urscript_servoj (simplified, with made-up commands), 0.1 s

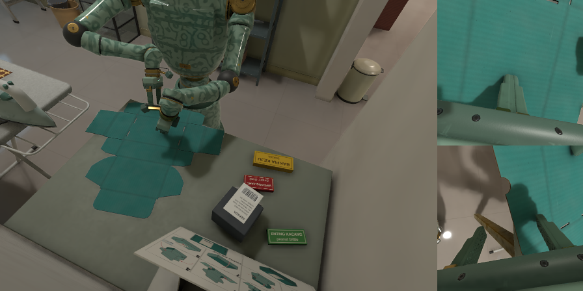R joints 85 29 -113 132 56 -97 52, 400 -69 782, 50 14 -86, 86 1 50, 81. L joints 59 4 -37 71 93 -126 -4, 557 31 798, -10 -32 -94, -99 -2 11, 0. Torso joints 249. Base. Camera 1139 347 1532, -61 -8 -79, -22 97 6
right: servoj([1.4907, 0.5078, -1.9723, 2.2990, 0.9799, -1.6985, 0.9036])
right: rq_move(68)
left: servoj([1.0223, 0.0693, -0.6408, 1.2417, 1.6290, -2.2044, -0.0671])
left: rq_move(255)
set_torso([0.249])
set_base([0.000, 0.000, 0.0000])

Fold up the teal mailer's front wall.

right: servoj([1.4925, 0.5080, -1.9713, 2.3007, 0.9826, -1.7009, 0.9048])
left: servoj([0.9769, 0.0888, -0.6633, 1.3054, 1.6660, -2.2299, -0.0104])
set_base([0.000, 0.000, -0.0001])
